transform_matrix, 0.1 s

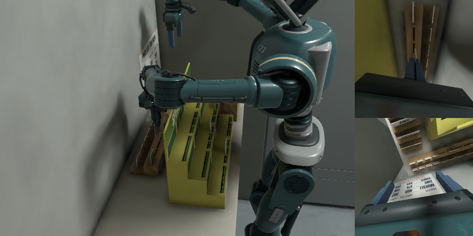R 499 -261 347, -1 0 -100, 0 100 0, 110. L 489 83 147, 1 0 -100, 99 -14 1, 2. Base. Camera 68 1135 922, 25 -79 -56, -96 -27 -6
right matrix: -1.000 0.000 -0.007 0.499 0.000 1.000 0.003 -0.261 0.007 0.003 -1.000 0.347; gripper: 0.110
left matrix: 0.139 0.990 0.009 0.489 0.990 -0.139 -0.004 0.083 -0.002 0.009 -1.000 0.147; gripper: 0.002
base: 0.000 0.000 0.000

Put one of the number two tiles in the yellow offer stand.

left matrix: 0.415 0.910 0.009 0.488 0.910 -0.415 0.003 0.076 0.006 0.007 -1.000 0.191; gripper: 0.000
